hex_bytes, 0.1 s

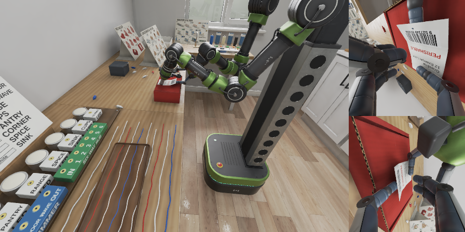R 19 399 887, -89 45 7, -45 -89 4, 31, tips 0 -27 146, 12 21 147, -12 21 146. L -49 401 906, -15 58 80, -33 73 -60, 39, tips 0 28 145, 12 -28 147, -12 -28 146. Base. Camera 506, 2 62 79, 100 -4 0

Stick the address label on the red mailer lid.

7FF803804800800800C57800816801800800800800800800800800800800800800755800800800800800800800800800800800800
